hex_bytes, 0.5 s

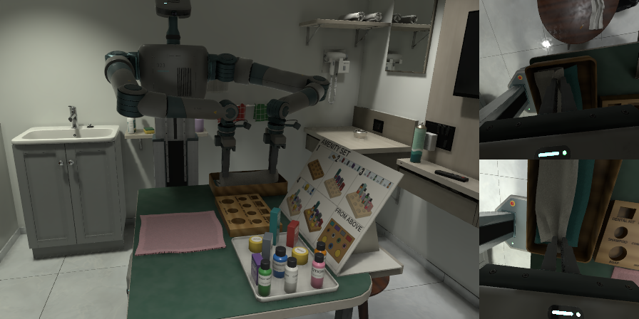R -49 446 1322, -3 99 12, 24 12 -96, 9. L 144 444 1370, -3 99 12, 23 12 -97, 8. Base. Camera 525, 1 28 96, 100 -2 0

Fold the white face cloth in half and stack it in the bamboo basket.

7FF96791184E7EF800F2F8009649118507FB7FEF3E800800800
